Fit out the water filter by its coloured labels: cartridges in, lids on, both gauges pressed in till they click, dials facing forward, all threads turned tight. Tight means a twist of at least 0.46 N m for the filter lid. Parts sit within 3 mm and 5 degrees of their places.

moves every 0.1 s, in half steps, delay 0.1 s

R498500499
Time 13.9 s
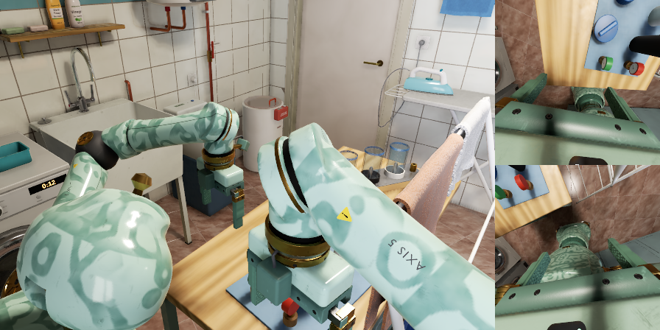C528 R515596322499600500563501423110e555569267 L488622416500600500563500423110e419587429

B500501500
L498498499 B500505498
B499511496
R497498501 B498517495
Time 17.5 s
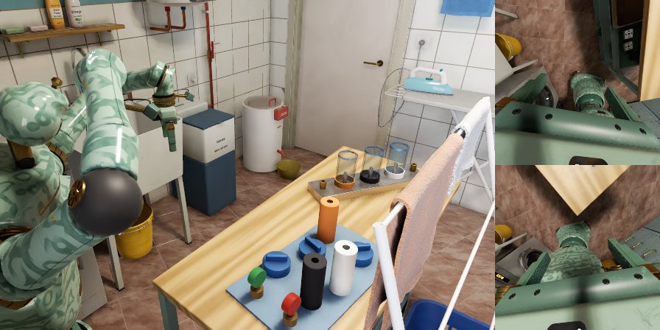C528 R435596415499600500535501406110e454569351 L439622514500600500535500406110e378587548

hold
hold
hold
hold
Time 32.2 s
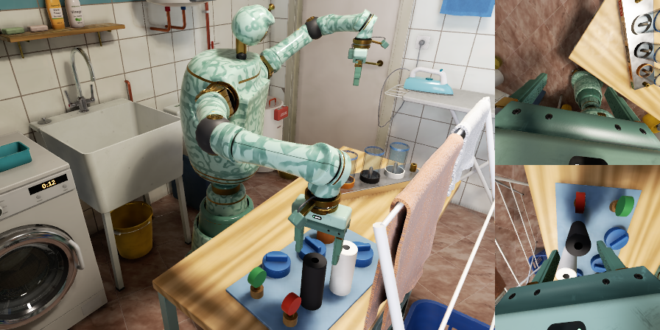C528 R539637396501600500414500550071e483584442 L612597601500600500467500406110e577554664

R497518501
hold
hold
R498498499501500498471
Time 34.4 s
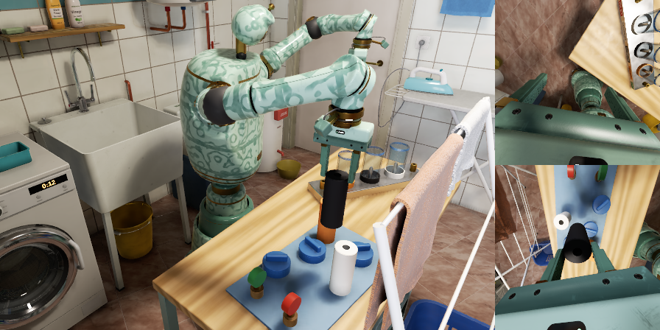C528 R553601422500600500414500550051e489567447 L612597601500600500467500406110e577553664

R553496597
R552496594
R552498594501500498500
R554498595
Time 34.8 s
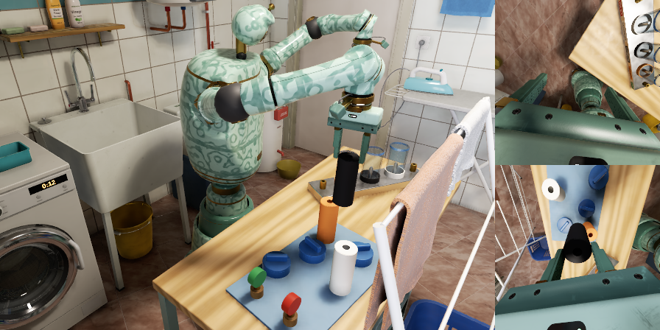C528 R563600440500600500414500550051e496566449 L612597601500600500467500406110e577553664

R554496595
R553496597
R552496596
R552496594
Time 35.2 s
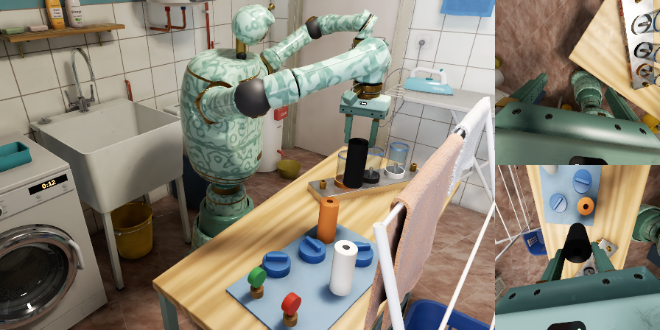C528 R577600463500600500414500550051e508565454 L612597601500600500467500406110e577553664

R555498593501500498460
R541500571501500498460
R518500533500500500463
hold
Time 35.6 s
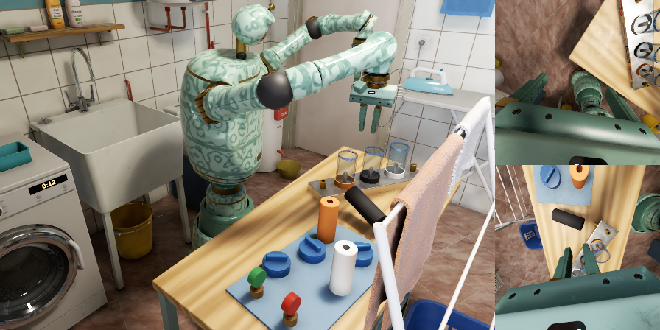C528 R588599482500600499414500550006e520563462 L612597602500600500467500406110e577553664

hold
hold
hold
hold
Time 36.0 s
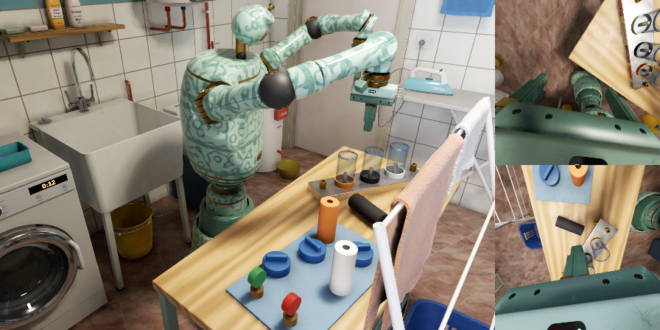C528 R588599482500600499414500550000e521563462 L612597601500600500467500406110e577553664

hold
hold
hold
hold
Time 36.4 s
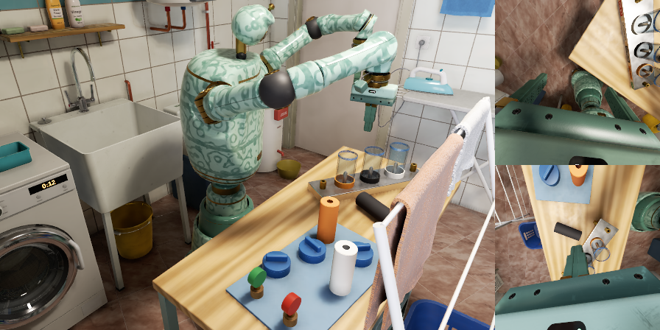C528 R588599482500600500414500550000e521563462 L612597601500600500467500406110e577554664

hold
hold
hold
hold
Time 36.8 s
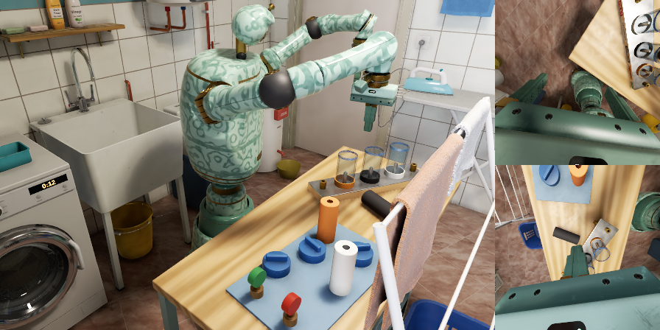C528 R588599482500600500414500550000e521563462 L612597601500600500467500406110e577554664

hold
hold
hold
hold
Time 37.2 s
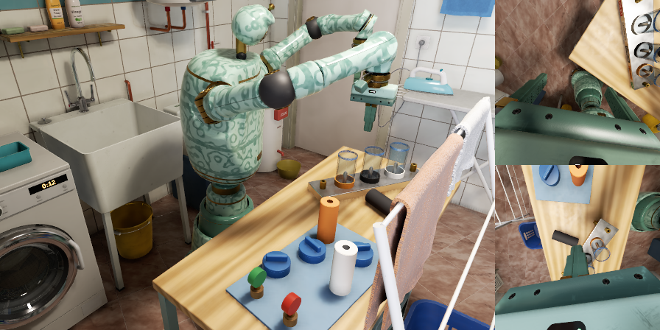C528 R588599482500600500414500550000e521563462 L612597601500600500467500406110e577554664

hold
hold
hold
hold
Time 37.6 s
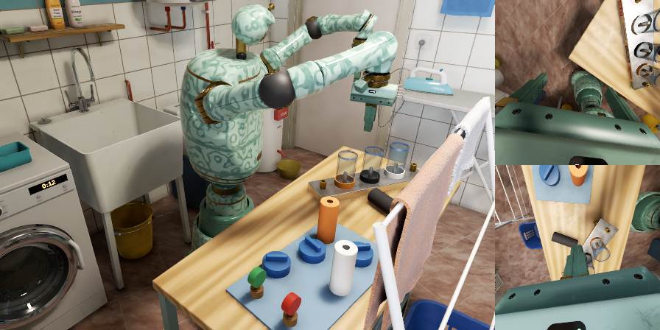C528 R588599482500600499414500550000e521563462 L612597601500600500467500406110e577554664

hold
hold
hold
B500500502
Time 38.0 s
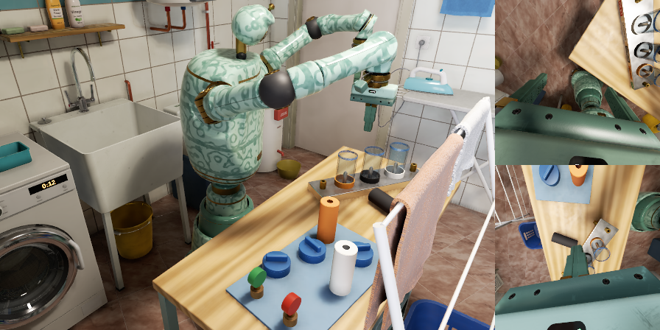C528 R588599482500600499414500550000e521563462 L612597601500600500467500406110e577554664

B499498511
B497495523
B495493536
B493491547
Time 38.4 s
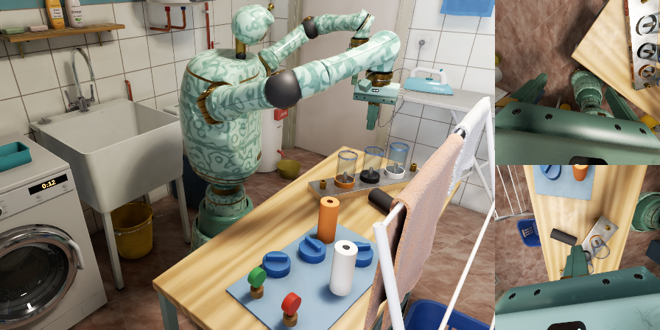C528 R592599487500600500411500546000e524563463 L610597607500600500472500404110e574553667

B492489557
B492487565
B491486570
B491485574
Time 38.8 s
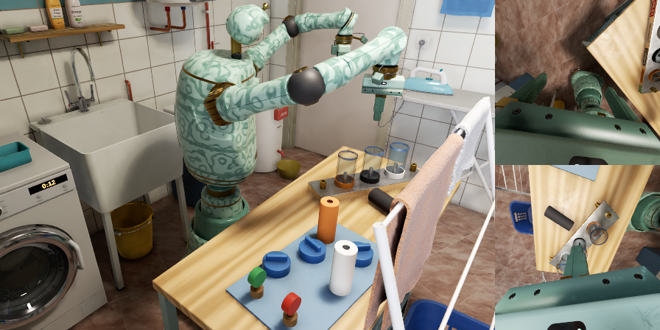C528 R602599505500600500404500529000e539563469 L599597627500600500490500401110e554553678

B491485575
B491485573
B491486570
B492487563
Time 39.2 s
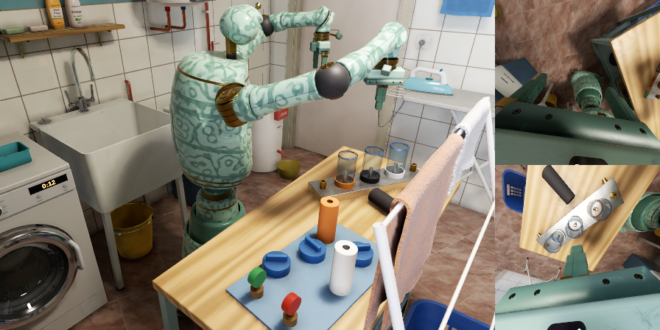C528 R610599527500600499400500509000e558563481 L583597645500600500510500400110e524554688

B493489556
B494491547
B495493535
B497496523
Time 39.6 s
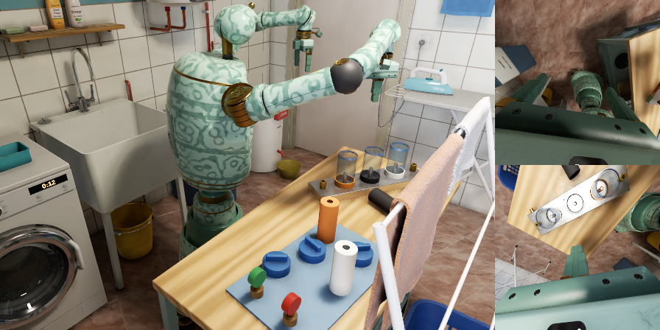C528 R614599549500600499400500491000e570563492 L564597660500600500528500404110e501554690

B499498509
hold
hold
hold
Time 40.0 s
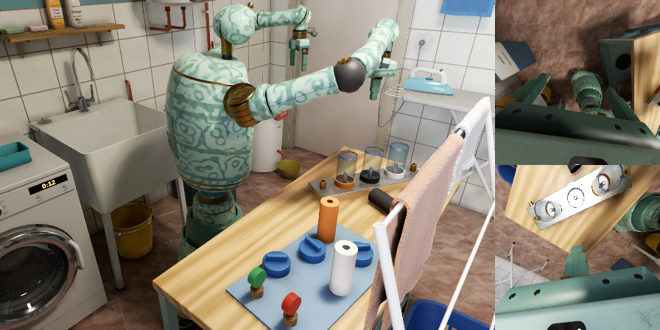C528 R614599552500600500401500488000e573563495 L562597661500600500531500405110e496554690

hold
hold
hold
R502516477504498502510
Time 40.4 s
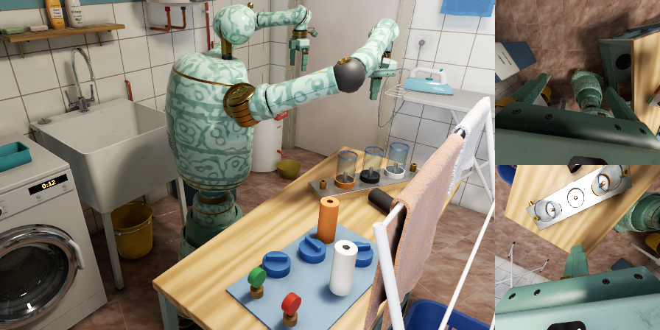C528 R614599552500600500401500488000e573563495 L562597661500600500531500405110e496553690

R505534453507494503514
R506548432509492504500
R507556421512490503523
R506560419512490503500
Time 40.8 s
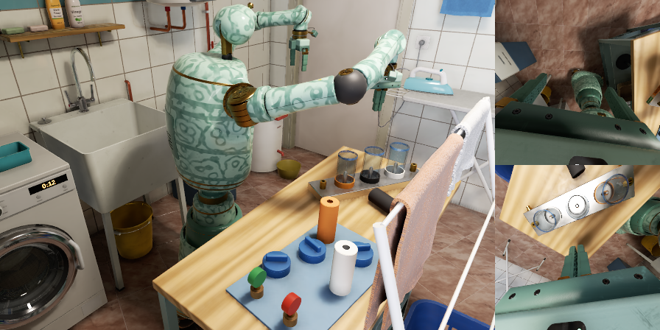C528 R615608541498600505401499483019e571568486 L562597661500600500531500405110e496554690

R507560417513490506509
R509560416513490506500
R509560418512490503509
R509560418512490503500
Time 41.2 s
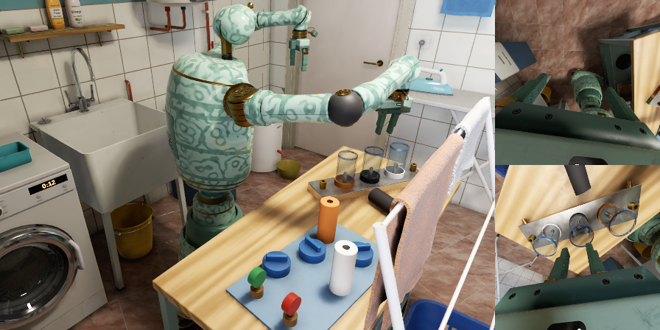C528 R617621522493599514403497475041e566578471 L562597661500600500531500405110e496554690

R509560418512490503509
R509560418512490503500
R509562416512490503509
R509562418512490503500
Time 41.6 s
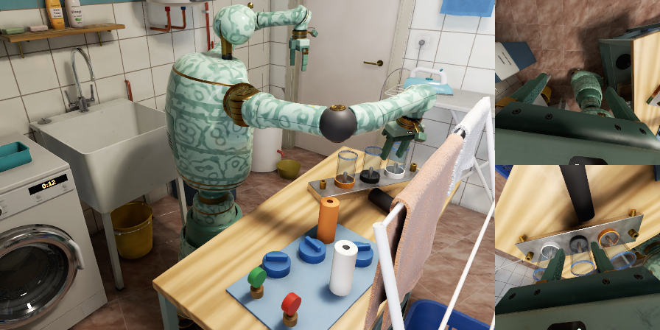C528 R619633506490597522405497469050e560586462 L562597661500600500531500405110e496554690

R509560418513492502508
R509560418513492502500
R509558422513490502505
R507548439511492501500
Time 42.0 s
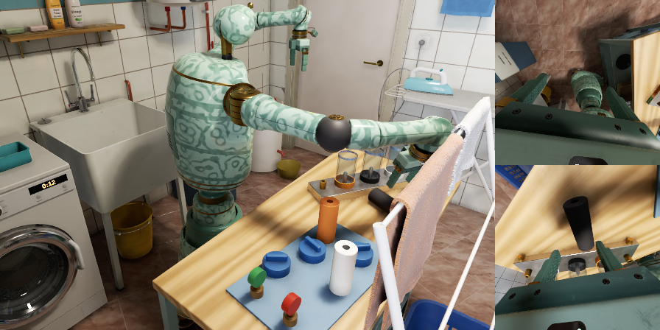C528 R621649485485594532408499461072e558591459 L562597661500600500531500405110e496554690

R504536460506496501500
R502522477
R501510489500498500500
R500502496
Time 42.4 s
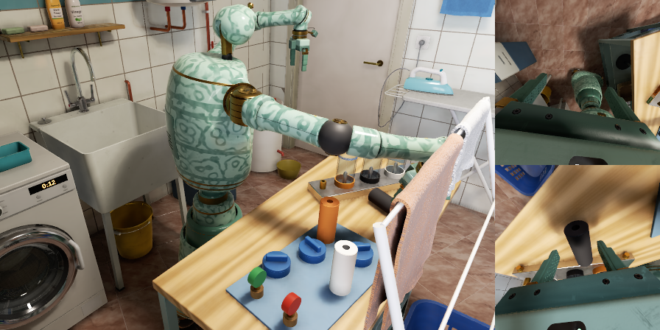C528 R622656477484592536409500458072e560595461 L562597661500600500531500405110e496554690

R499500497
hold
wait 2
R493510505500502500500
R488524512
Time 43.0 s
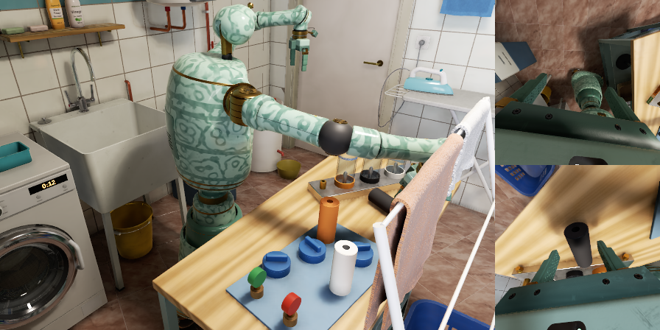C528 R622656477483592535410500457072e560595462 L562597661500600500531500405110e496553690

R488530512500502500500
R492530512
R494530513
R494530513
